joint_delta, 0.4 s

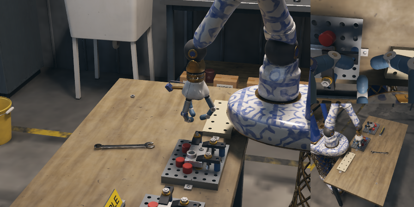R joints -71 24 -46 137 35 31 113, 324 153 111, -1 0 -100, -44 -90 1, 28, tips 0 -22 132, 19 11 133, -19 11 133. Torso joints 590. Base. Camera 10 1704 944, 25 -86 -44, -96 -27 -2

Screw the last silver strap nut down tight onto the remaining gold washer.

R763536581407451528119501t500500500i500500500m501501500 B500500500
